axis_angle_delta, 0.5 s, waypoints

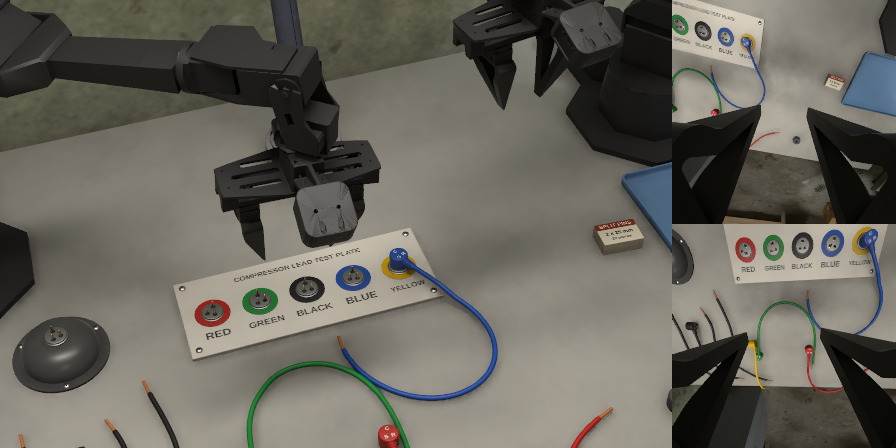R 339 -89 198, -2 -6 -100, -2 100 -6, 66. L 282 168 275, 1 0 -100, -17 99 0, 42. Camera 1110 -243 970, -70 18 -69, 29 96 -5

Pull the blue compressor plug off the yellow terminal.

right position: -2.6 -3.6 2.3; rotation: 0.81 -0.58 -0.03 0.8
left position: -3.5 -6.6 -7.5; rotation: 0.04 0.15 0.99 3.1; gripper: 4.2
